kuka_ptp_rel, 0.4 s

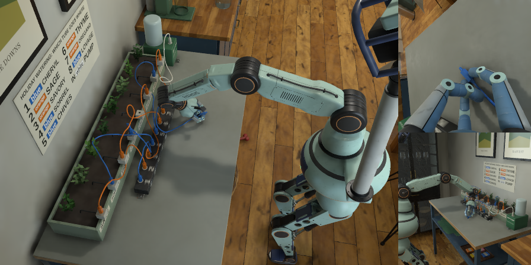R joints 3 63 56 -29 85 -36, 517 -151 844, -48 -46 -75, 54 52 -66, 25, tips 0 26 110, 15 9 146, -15 9 146. Torso joints 275. Base. Camera 330 960 2072, 11 -63 -77, -98 -18 1

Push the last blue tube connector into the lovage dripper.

PTP_REL {A1 0.02, A2 0.56, A3 -0.12, A4 -0.03, A5 -0.40, A6 0.20}
